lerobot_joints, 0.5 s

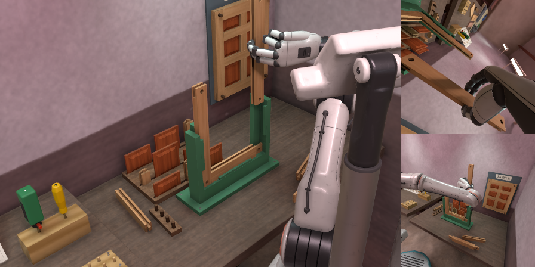R joints 77 34 71 44 124 120, 488 -549 502, 97 -23 2, 23 97 -1, 31, tips 16 41 175, 34 94 177, 9 94 177, -15 61 80, -31 60 72. Torso joints 430. Base. Camera -205 745 1133, 49 -67 -55, -83 -56 -5
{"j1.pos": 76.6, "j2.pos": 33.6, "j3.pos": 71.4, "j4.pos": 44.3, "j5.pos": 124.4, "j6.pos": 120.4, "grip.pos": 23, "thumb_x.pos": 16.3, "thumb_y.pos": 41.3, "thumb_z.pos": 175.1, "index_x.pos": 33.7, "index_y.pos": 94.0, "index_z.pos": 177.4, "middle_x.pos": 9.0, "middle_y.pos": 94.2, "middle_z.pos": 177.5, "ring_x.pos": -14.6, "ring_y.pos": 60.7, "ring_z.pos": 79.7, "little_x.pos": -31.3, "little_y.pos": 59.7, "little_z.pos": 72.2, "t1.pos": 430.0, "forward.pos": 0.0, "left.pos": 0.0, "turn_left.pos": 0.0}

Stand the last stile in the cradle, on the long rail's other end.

{"j1.pos": 76.7, "j2.pos": 34.8, "j3.pos": 73.6, "j4.pos": 44.1, "j5.pos": 124.0, "j6.pos": 117.1, "grip.pos": 12, "thumb_x.pos": 21.5, "thumb_y.pos": 75.1, "thumb_z.pos": 163.2, "index_x.pos": 31.5, "index_y.pos": 77.2, "index_z.pos": 172.7, "middle_x.pos": 8.2, "middle_y.pos": 77.5, "middle_z.pos": 171.5, "ring_x.pos": -14.9, "ring_y.pos": 61.0, "ring_z.pos": 79.3, "little_x.pos": -30.5, "little_y.pos": 59.1, "little_z.pos": 72.6, "t1.pos": 430.1, "forward.pos": 0.0, "left.pos": 0.0, "turn_left.pos": 0.0}
